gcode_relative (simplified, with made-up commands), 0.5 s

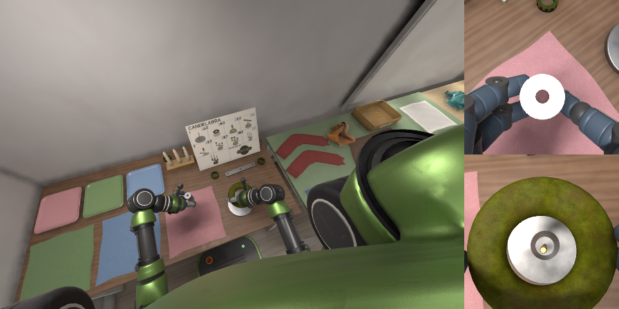R 334 -161 162, 42 0 -91, 0 -100 0, 123, tips 0 -73 145, 12 68 146, -12 67 147. L 396 82 193, 36 -35 -87, -70 -71 0, 16, tips 0 18 145, 12 -17 146, -12 -13 146. Base. Head -20 58. Camera 96 -25 969, 50 -18 -85, -34 -94 0

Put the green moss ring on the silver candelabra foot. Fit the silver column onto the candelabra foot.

T1 G91 G1 X-0.8 Y1.0 Z-60.1 A0.0 B0.0 C0.0 S108.7
T2 G91 G1 X0.0 Y0.6 Z-0.1 A0.0 B0.0 C0.0 S1.6
